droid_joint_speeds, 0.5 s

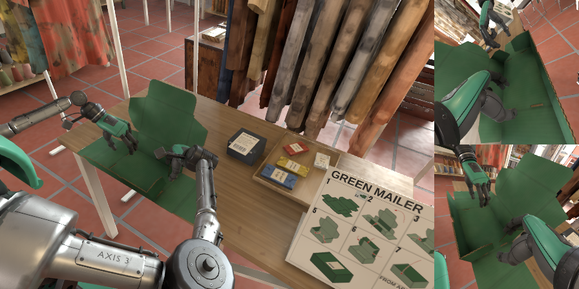R joints 39 59 -56 97 95 -40 -18, 464 -163 98, -14 33 -93, 77 63 11, 50, tips 15 14 124, 23 79 126, 6 79 125, -10 40 66, -22 39 59. L joints 21 18 -23 91 56 -72 -55, 475 63 63, 9 -8 -99, -26 96 -10, 57, tips 15 -11 124, 23 -83 125, 6 -83 125, -10 -41 66, -21 -39 59. Torso joints 343. Base. Camera 26 -529 714, 68 32 -66, 49 -87 7

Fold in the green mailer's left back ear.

[0.29, -0.13, -0.26, 0.26, -0.73, -0.24, 0.27, 0.49, 0.000, 0.000, 0.000, 0.000, 0.000, 0.000, 0.000, 0.000, 0.000, 0.000, 0.000, 0.000, 0.000, 0.000, 0.000, -0.19, 0.12, 0.42, -0.04, 0.39, -0.04, 0.19, 0.40, 0.000, 0.000, 0.000, 0.000, 0.000, 0.000, 0.000, 0.000, 0.000, 0.000, 0.000, 0.000, 0.000, 0.000, 0.000, -0.001, 0.000, 0.000, 0.000]
